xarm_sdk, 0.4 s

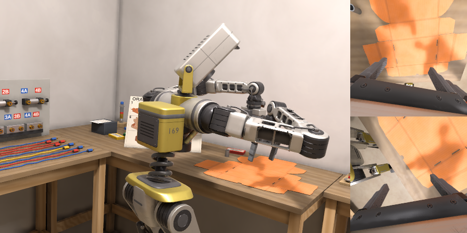R 308 -192 136, -6 18 -98, 100 -6 -7, 110. L 430 -19 188, 0 0 -100, 0 -100 0, 110. Base. Camera -888 -1147 538, 60 78 -17, 80 -60 7
right.set_servo_cartesian([307.7, -192.1, 136.0, -175.9, -10.4, 85.7])
right.set_gripper_position(850)
left.set_servo_cartesian([430.1, -19.3, 188.2, -179.9, 0.0, 0.0])
left.set_gripper_position(850)
base.move(0.0, 0.0, 0.0)

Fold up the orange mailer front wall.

right.set_servo_cartesian([296.1, -173.5, 144.3, -180.2, -4.2, 102.5])
left.set_servo_cartesian([430.1, -19.2, 187.8, -180.0, 0.0, 0.0])
base.move(-0.1, 0.0, 0.0)
